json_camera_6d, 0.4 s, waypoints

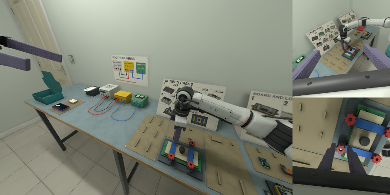R 164 216 532, 0 88 48, -30 46 -84, 34. L -268 -98 253, 89 22 39, 27 43 -86, 128. Base. Camera 506, 0 -88 -48
{"right": {"position": [0.164, 0.216, 0.532], "rotation": [0.953, 0.141, -0.267, -0.302, 0.456, -0.837], "gripper": 0.034}, "left": {"position": [-0.268, -0.098, 0.253], "rotation": [0.362, -0.874, -0.324, 0.269, 0.431, -0.861], "gripper": 0.128}, "base": [0.000, 0.000, 0.000]}

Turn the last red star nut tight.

{"right": {"position": [0.164, 0.216, 0.532], "rotation": [0.986, -0.082, 0.143, 0.165, 0.472, -0.866], "gripper": 0.034}, "left": {"position": [-0.268, -0.098, 0.253], "rotation": [0.362, -0.874, -0.324, 0.269, 0.431, -0.861], "gripper": 0.128}, "base": [0.000, 0.000, 0.000]}
